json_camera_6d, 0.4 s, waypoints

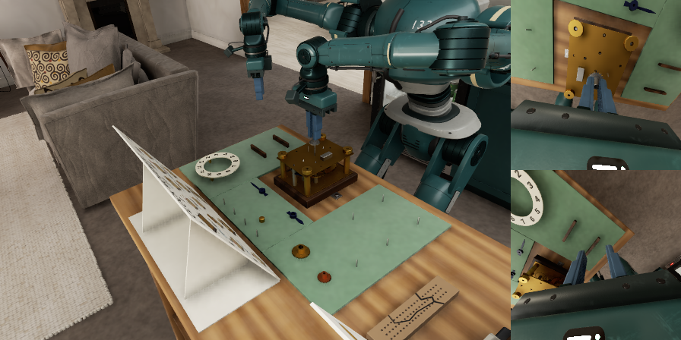R 15 -240 1157, 11 82 56, 10 -57 81, 34. L 152 -94 952, 10 82 56, -56 -42 72, 9. Base. Camera 621, -10 -82 -56
{"right": {"position": [0.015, -0.240, 1.157], "rotation": [-0.989, 0.031, 0.148, 0.104, -0.571, 0.814], "gripper": 0.034}, "left": {"position": [0.152, -0.094, 0.952], "rotation": [-0.824, 0.384, -0.417, -0.558, -0.420, 0.715], "gripper": 0.009}, "base": [0.000, 0.000, 0.000]}

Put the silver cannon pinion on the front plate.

{"right": {"position": [0.015, -0.240, 1.157], "rotation": [-0.989, 0.031, 0.148, 0.104, -0.571, 0.814], "gripper": 0.034}, "left": {"position": [0.155, -0.069, 0.969], "rotation": [-0.824, 0.384, -0.418, -0.558, -0.420, 0.715], "gripper": 0.000}, "base": [0.000, 0.000, 0.000]}
